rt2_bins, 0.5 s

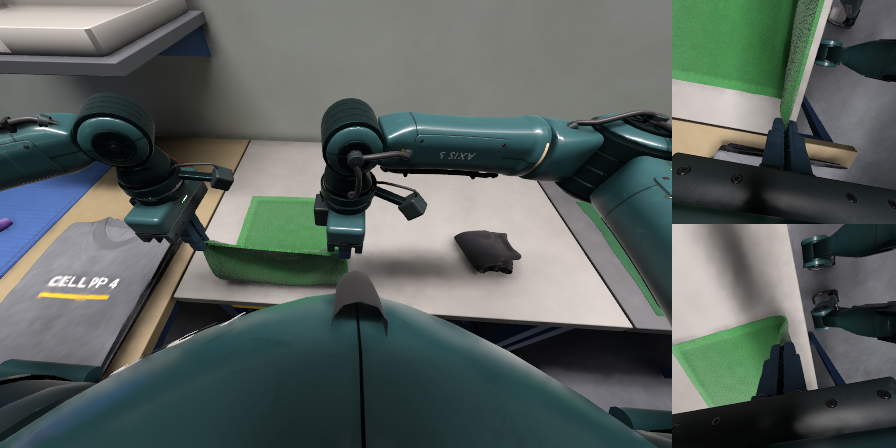R 325 5 953, -3 0 -100, -100 1 3, 3. L 323 261 952, -3 1 -100, -100 0 3, 4. Base. Head 4 52. Camera 104 5 1305, 61 4 -79, 7 -100 0

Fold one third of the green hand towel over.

0 143 128 99 128 151 128 255 143 128 100 128 152 128 255 128 128 128 128 128
